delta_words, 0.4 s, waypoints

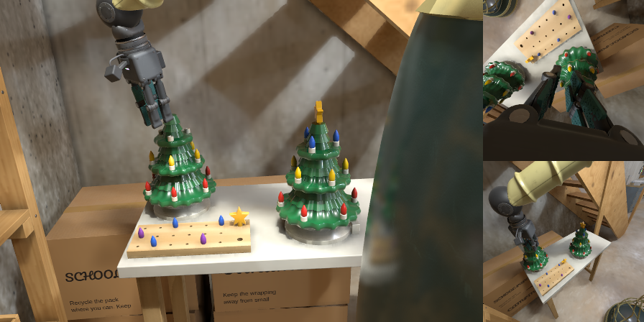R -198 224 880, 16 98 15, -65 -1 76, 20. Base. Camera 504, -2 36 93, 100 6 0

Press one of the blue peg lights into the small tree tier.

R left 7 down 127 near 73 tipaway 2 ccw 4 tipright 4 B500500500
